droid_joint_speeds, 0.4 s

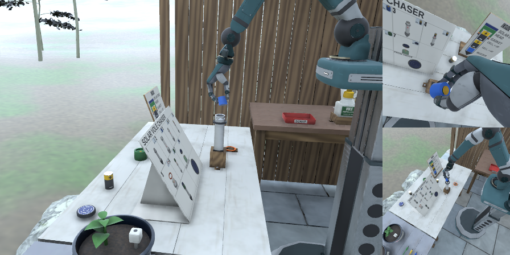R joints -2 35 114 19 26, 520 43 308, -38 25 -89, 83 -32 -45, 27, tips 15 25 124, 22 67 126, 4 65 125. Torso joints 890. Base. Camera 483 1200 561, 13 -94 -31, -99 -14 1

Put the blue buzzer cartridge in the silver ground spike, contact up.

[0.00, -0.01, 0.11, -0.31, -0.67, 0.88, 0.003, 0.000, 0.002, -0.002, -0.001, 0.000, 0.000, 0.000, 0.000, 0.000, 0.000, 0.000, 0.000]
